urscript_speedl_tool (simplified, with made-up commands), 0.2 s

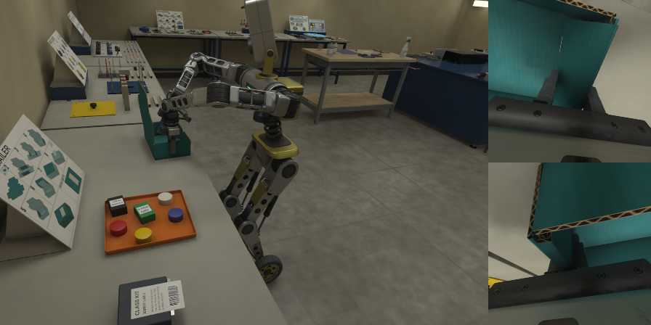R -382 679 1436, -44 88 -19, 44 2 -90, 9. L -274 668 1231, -1 100 -1, 44 0 -90, 36. Base. Camera 708, 4 50 86, 100 -9 0

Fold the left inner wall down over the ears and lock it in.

right: speedl(in_tool([0.000, 0.000, 0.000, 0.00, 0.00, 0.00]), a=5)
right: rq_move(255)
left: speedl(in_tool([-0.005, 0.037, 0.057, -0.54, -0.37, -0.04]), a=5)
left: rq_move(208)
set_base([0.000, 0.000, 0.00])
